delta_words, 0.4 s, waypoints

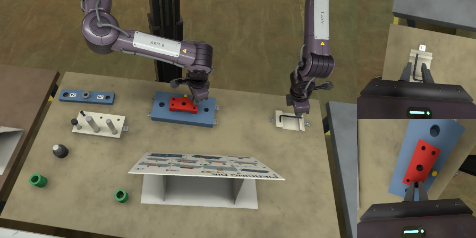R 64 823 518, -1 100 0, -35 0 94, 11. L 474 832 472, 34 94 -2, -6 0 -100, 26. Base. Camera 902, 0 89 47, 100 1 0

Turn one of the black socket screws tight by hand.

R right 1 down 2 away 1 cw 50 close 10 L right 0 B500500500
